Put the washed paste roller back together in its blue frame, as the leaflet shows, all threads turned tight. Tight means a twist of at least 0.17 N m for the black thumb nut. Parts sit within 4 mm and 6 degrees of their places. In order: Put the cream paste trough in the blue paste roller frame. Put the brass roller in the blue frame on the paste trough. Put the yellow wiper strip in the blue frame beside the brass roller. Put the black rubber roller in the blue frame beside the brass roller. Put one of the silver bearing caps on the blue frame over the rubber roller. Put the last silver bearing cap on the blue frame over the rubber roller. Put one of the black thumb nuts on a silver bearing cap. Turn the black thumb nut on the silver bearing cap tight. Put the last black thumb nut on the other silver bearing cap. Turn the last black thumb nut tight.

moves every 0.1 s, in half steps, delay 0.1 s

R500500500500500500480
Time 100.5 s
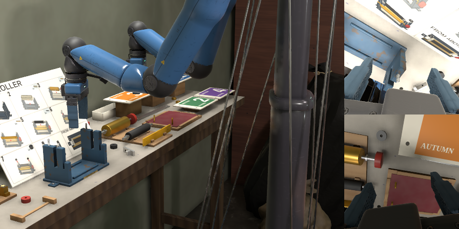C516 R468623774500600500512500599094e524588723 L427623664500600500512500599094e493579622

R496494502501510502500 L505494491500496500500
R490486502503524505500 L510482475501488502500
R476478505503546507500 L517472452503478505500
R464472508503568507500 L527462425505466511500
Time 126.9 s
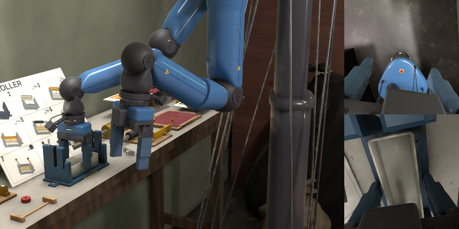C516 R428648640500600500589500454072e495563676 L477609541489599492438500578094e535583598

R502434508
R507422525500500500497
R512418549
R517422574
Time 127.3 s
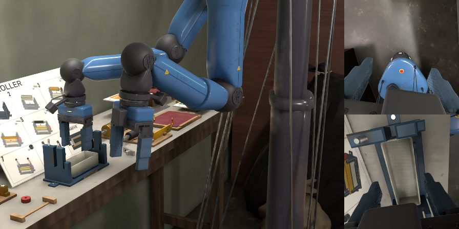C516 R429633644499600500589501454072e500567679 L476610541489599492438500578094e535583598

R518430591
R518446604
R518460613
R518474618
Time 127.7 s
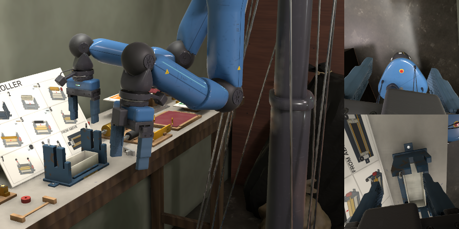C516 R433619665499600500589501454069e507574689 L477609541489599492438500578094e535583598

R519486619
R521498619
R521506620
R523514620
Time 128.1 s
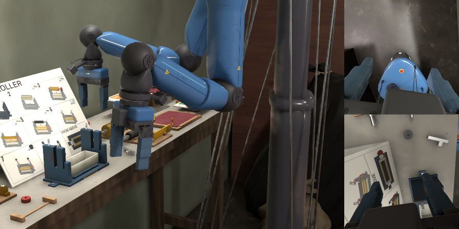C516 R437617690499600500589500454069e513577698 L477609541489599492438500578094e535583598

R526524616499500498500
R529534612
R530542610502500499500
R529552604
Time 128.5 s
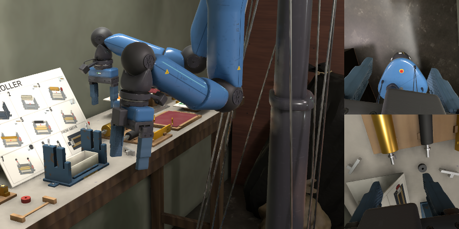C516 R442623716500600499589499454069e520580706 L477609542489599492438500578094e535583598

R526564596
R521564578
R517550554
R508532532
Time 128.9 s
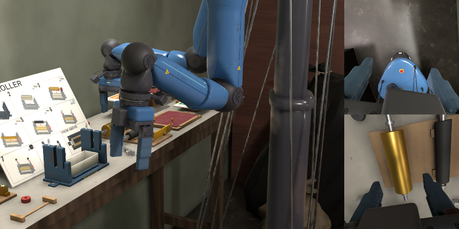C516 R448635735500600499589499454069e523580710 L477609542489599492438500578094e535583598

hold
R501502502
hold
hold
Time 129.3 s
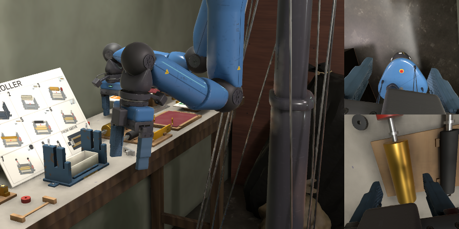C516 R448638737500600500589500454069e523580711 L477609541489599492438500578094e535583598

R500506500
R500516500
R500526500500502500500
R501534497
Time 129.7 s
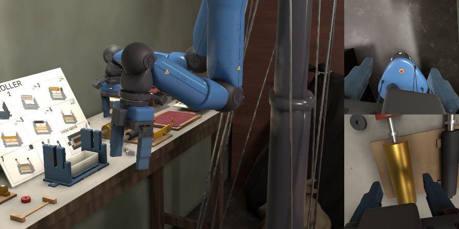C516 R448641737500600500589500454069e524580711 L477609542489599492438500578094e535583598

R501536497
R500532500
R500524500
R500516500
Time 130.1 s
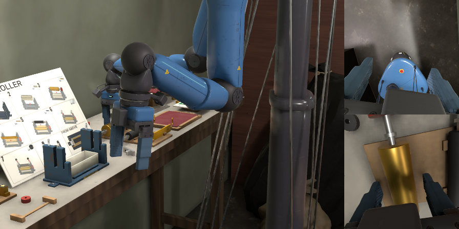C516 R448648737500600500588500453069e523580711 L477609541489599492438500578094e535583598

hold
R500500500
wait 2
R500500500500500500460
R500500500500500500460
R500498500500500500460
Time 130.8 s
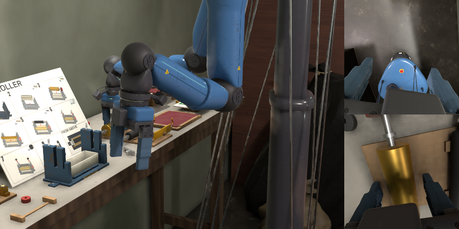C516 R448650737500600500588500453069e523580711 L477609541489599492438500578094e535583598

hold
R500500500500500500460
R500500500500500500460
R500500500500500500490
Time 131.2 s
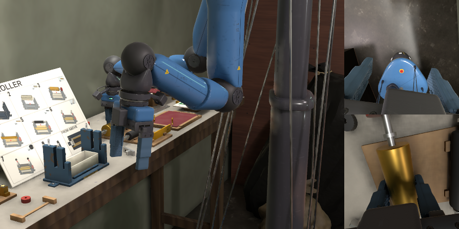C516 R448650737500600500588500453044e523580711 L477609541489599492438500578094e535583598

R500500500500500500490
R500496500500500500490
R500490500
R499472498
R498452492
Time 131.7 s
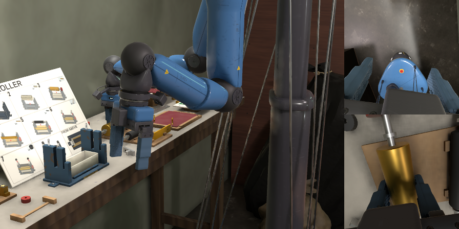C516 R448649737500600499588499453044e523580711 L476609542489599492438500578094e535583598

R494434474
R491424453
R487424435
R483430422
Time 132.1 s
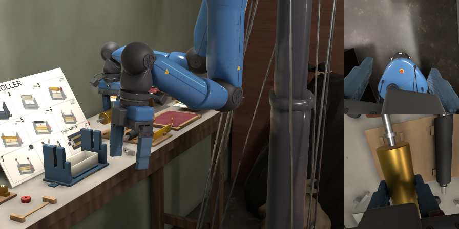C516 R447635730500600500588500453044e524581709 L477609542489599492438500578094e535583598

R480436415
R482442409
R482450405
R482456400
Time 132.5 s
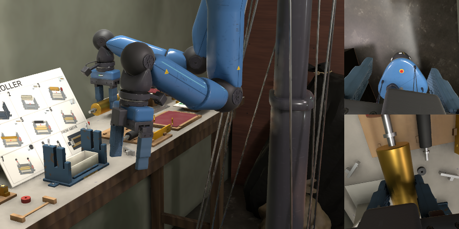C516 R443622711500600500588500453044e522580705 L476609542489599492438500578094e535583598

R483460398
R486466396
R486470396
R486474396
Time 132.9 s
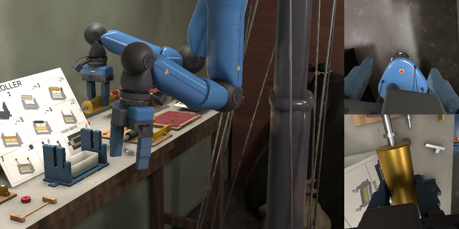C516 R440615688500600500588500453044e516578700 L476609542489599492438500578094e535583598

R485478394
R487484393
R485494394
R480506397
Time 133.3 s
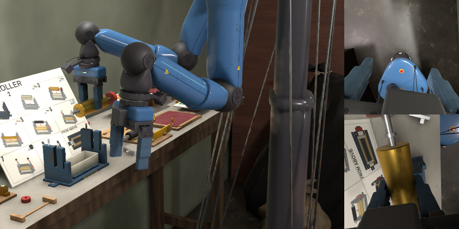C516 R437612665500600500588500453044e510575691 L476609542489599492438500578094e535583598

R474522404498500501500
R468540413
R469546435
R476536458
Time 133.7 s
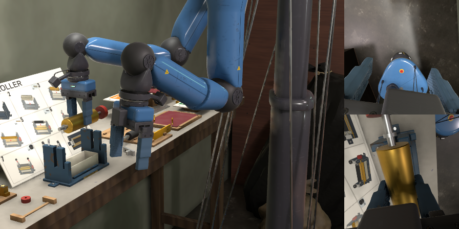C516 R431619645501600499588499453044e503570682 L476610541489599492438500578094e535583598

R485520478
R494504492
hold
hold
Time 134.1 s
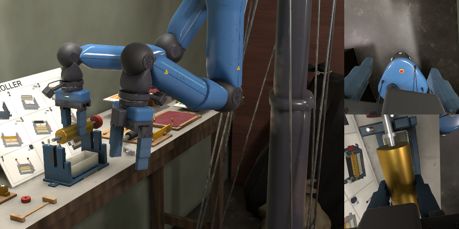C516 R428624640500600499588499453044e499567678 L476610541489599492438500578094e535583598

hold
R500500500
R500506500
R502512499
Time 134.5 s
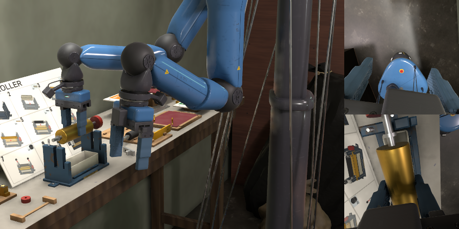C516 R428624640500600499588499453044e499567678 L476610541489599492438500578094e535583598

R502516499503500501500
R503518501
R502520499
R502528499
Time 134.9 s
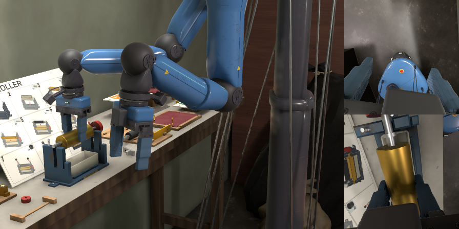C516 R428629640500600500588500453044e499567678 L476609541489599492438500578094e535583598

R500534500
R501538502
R501538502
R503532501500500500500
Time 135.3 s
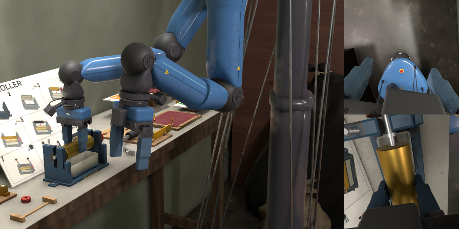C516 R428638640500600500588500453044e498566678 L476610541489599492438500578094e535583598

R502522499
R500512500
R500504500
hold
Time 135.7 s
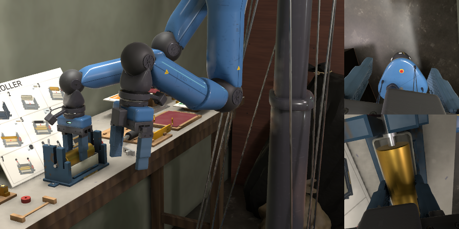C516 R428643640500600500588500453044e497565677 L476610541489599492438500578094e535583598

hold
R502502499500500500514
hold
hold
hold
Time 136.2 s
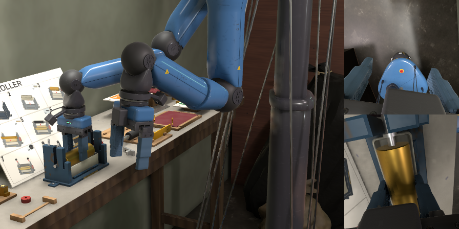C516 R428643640500600500588500453044e497565677 L477609542489599492438500578094e535583598

hold
hold
R501492502
R501480502
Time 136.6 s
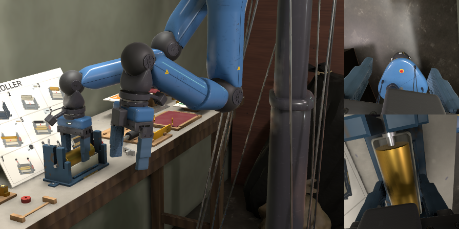C516 R428644640500600500588500453058e497565677 L477610541489599492438500578094e535583598

R502462504
R504442505
R518434516500500500478
R540436532
